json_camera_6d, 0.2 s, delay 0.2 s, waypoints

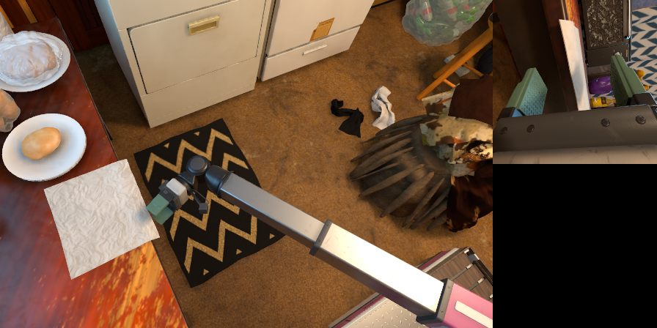R -258 144 884, -61 69 -40, 10 -43 -90, 80. Camera 1641, 10 -43 -90
{"arm": {"position": [-0.258, 0.144, 0.884], "rotation": [0.788, 0.584, -0.194, 0.098, -0.429, -0.898], "gripper": 0.080}}

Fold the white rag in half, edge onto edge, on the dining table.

{"arm": {"position": [-0.270, 0.149, 0.881], "rotation": [0.786, 0.587, -0.192, 0.099, -0.426, -0.899], "gripper": 0.000}}
